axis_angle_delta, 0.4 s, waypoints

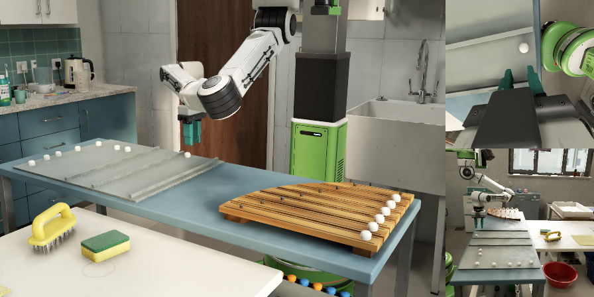R 442 -240 76, 0 0 -100, -100 0 0, 33. Base. Camera 1677 675 470, -81 -52 -27, -54 84 0

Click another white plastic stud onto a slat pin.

position: -1.7 -3.5 -1.8; rotation: -0.91 0.27 -0.30 0.3
base: 0.0 0.0 0.0
